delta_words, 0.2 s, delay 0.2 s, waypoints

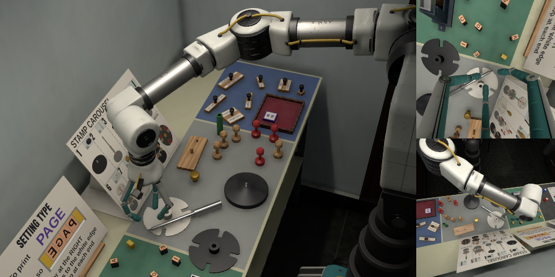R -183 1051 811, 0 100 0, -80 0 60, 40, tips 0 -20 199, 34 20 200, -17 10 199. Base. Camera 1140, -3 70 71, 100 4 0

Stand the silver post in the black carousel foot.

R left 6 down 47 away 9 ccw 1 open 1t500500501i500499500m499500500 B500500500
